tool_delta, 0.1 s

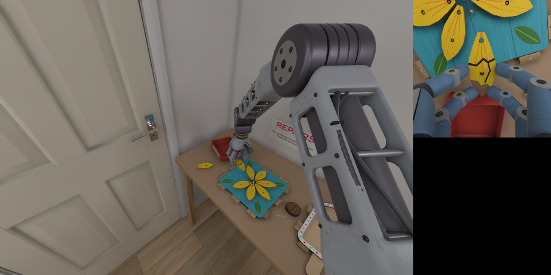R 155 561 557, 0 100 0, -92 0 -40, 33, tips 19 -24 146, 18 25 146, -18 14 146, -18 -14 146. Head 15 37. Camera 634, 0 60 80, 100 0 0

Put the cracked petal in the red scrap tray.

R457488501499500556485t500508498i500488497m500489496r500511497
